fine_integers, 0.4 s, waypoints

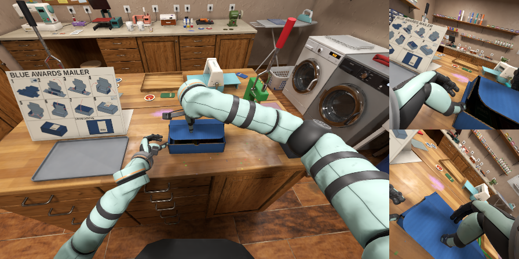R 505 14 150, -4 0 -100, 100 4 -4, 36, tips 13 15 105, 18 64 105, 4 64 105. L 473 122 97, 63 -61 -48, -70 -72 -1, 25, tips 13 -21 105, 18 -58 106, 3 -57 106. Base. Head 0 42. Camera 116 0 540, 69 0 -73, 0 -100 0
50477,1431,14989,-21602,-22418,428,3643,1284,1498,10459,1768,6379,10523,362,6424,10536,47312,12223,9666,22390,-9190,13360,2454,1282,-2054,10473,1810,-5823,10565,326,-5711,10570,0,0,0,14,7364

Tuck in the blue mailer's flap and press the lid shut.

50530,1479,14916,-21596,-22412,446,3628,1297,1485,10461,1764,6386,10520,400,6338,10531,47678,15439,11078,23600,-11541,10148,2418,1252,-2125,10489,1817,-5784,10569,328,-5719,10568,-7,2,1,16,7394
